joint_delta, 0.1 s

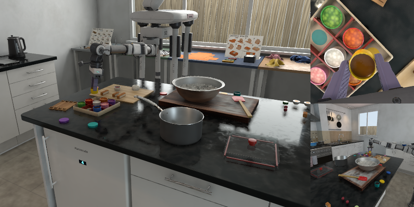R joints -22 100 93 34 78 87 22, 970 33 104, 14 -10 -98, -57 -82 0, 40. Torso joints 654. Base. Camera 2058 1050 557, -82 -45 -36, -49 87 0

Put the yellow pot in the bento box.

R485497497530498496515495 B500500500
